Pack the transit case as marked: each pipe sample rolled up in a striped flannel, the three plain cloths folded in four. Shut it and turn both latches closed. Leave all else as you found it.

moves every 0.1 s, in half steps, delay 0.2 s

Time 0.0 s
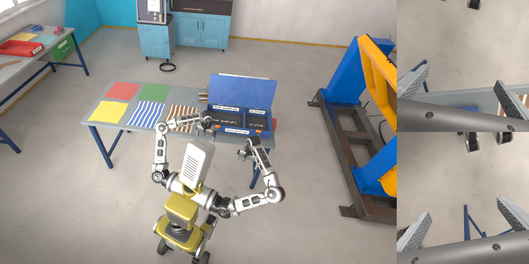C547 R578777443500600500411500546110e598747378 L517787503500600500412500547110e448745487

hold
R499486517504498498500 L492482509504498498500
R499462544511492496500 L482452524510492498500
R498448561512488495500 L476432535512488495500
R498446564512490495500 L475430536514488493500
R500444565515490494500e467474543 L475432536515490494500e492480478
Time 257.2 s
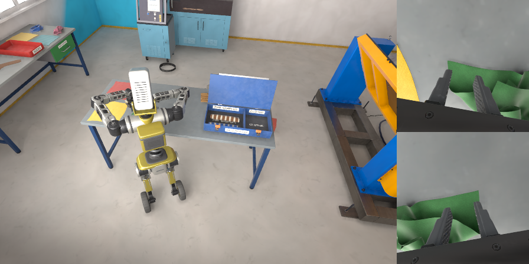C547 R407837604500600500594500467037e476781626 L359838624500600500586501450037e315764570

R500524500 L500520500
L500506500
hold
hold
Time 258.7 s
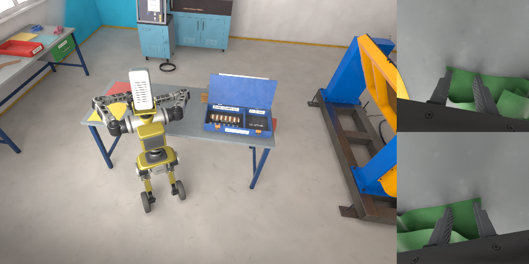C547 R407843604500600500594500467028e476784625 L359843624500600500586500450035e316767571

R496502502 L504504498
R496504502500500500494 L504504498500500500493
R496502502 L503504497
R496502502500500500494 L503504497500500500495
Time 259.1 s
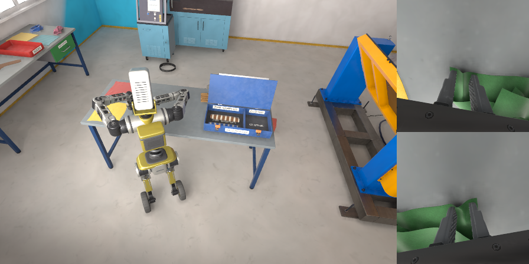C547 R406842604500600500594500467017e475784625 L360843624500600501586500450016e316767571

R495504503 L504504495
R496504502500500500497 L504504495499500502497
R496504502 L503504497
R496504502500500500495 L504504498498500499495
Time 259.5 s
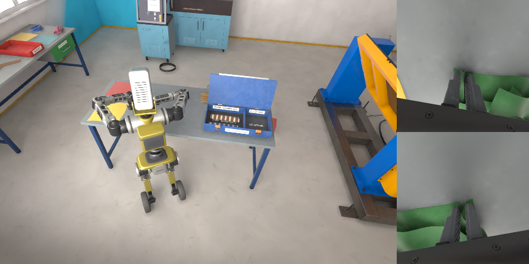C547 R405842604500600500594500467005e474784625 L361843623500600501586500450005e316767571

R496504502 L504506498
L501506498500500500500
R499504502
hold
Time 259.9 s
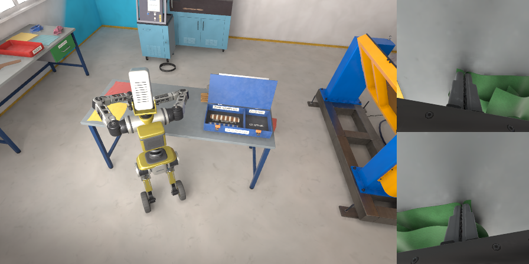C547 R405842605500600500594500467002e474784625 L362843623500600500586500450002e316767571

hold
L501504498
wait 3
R500480503501502498500 L498480499501492498500
R502456504504504498500 L498456499503482497500
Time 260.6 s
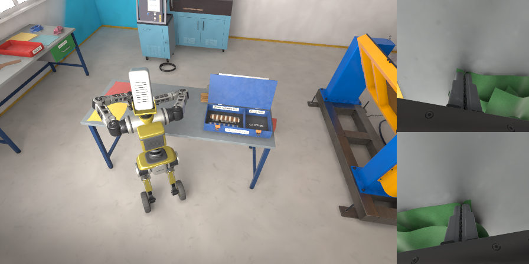C547 R404842605500600500594500467002e474785625 L362843623500600501586500449002e316767571

R500444503507504498500 L498444499505480497500
R503444503508504496500 L497444497505480497500
R502444504508500496500 L497446497507486495500
R503444505508496496500 L500444497508492496500
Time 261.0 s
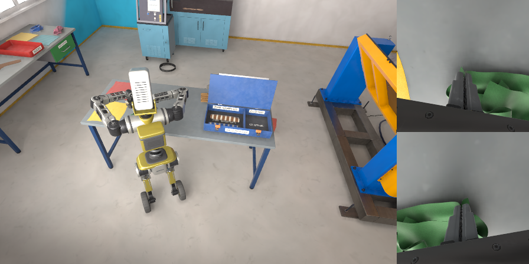C547 R405833605501600504593500464002e472779626 L361833623502600504592500460002e313761568

R503444505510494495500 L500444497510492498500
R502444507511494496500 L500446497511492496500
R502446507511494496500e488446498 L498446496511494496500
R502446507511494496500e495432496 L500444494511494496500
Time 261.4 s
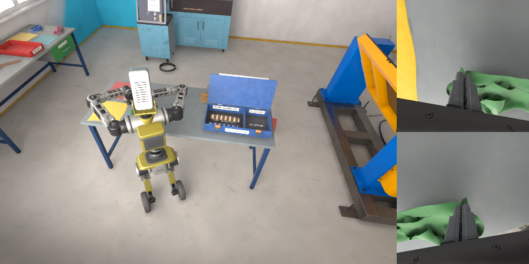C547 R405820607504599511594500467002e470771627 L361821622504599511595500467002e310756563

R502444507511494496500e494432492 L500444494510494498500
R502444507510492495500e498434490 L500444497510494498500
R504444508510492495500e502434486 L500446497511492496500
R504444508510494498500e503436481 L500446497511492496500
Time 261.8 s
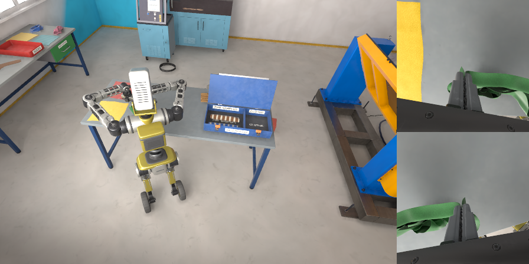C547 R406808608506598520596500472002e469756625 L361808621506598520596500472002e307750558

R502444507511496499500e501448483 L501444498510494498500
R502446507511494496500e500450482 L500444500510494498500
R501446508511494496500e504444477 L499444502510496498500
R501444508511496499500e508442472 L498444499510496498500
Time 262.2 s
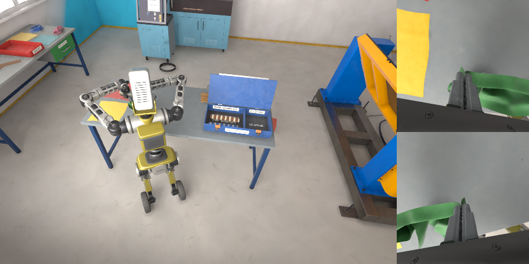C547 R407796610507596528597500476002e469743621 L361796621507596528597500477002e306745554

R502444507511496499500e509446471 L500444500513494498500
R502444510511494496500e506456474 L500444500513494498500
R502444510511494496500e505460473 L499444502510494498500
R501444508511494499500e509456468 L499444502510494498500
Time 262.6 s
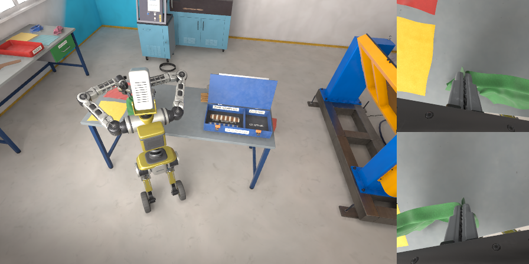C547 R407783612507593536598500480002e471732615 L361784620507593537598500481002e305741550

R499444510511494499500e510454464 L502444501513496498500
R501448508510496498500e508458465 L502446501511496499500
R500468506507498498500e505476478 L499468502506496500500
R500490503
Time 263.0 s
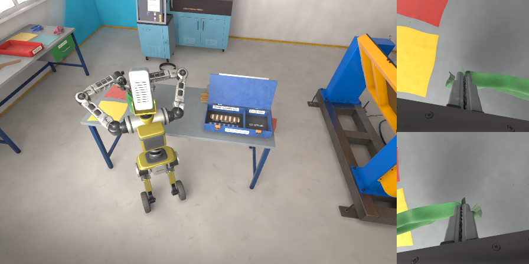C547 R407771614507589544599500484002e473722608 L361771621507589545599500484002e306736547

hold
R500500500
hold
hold
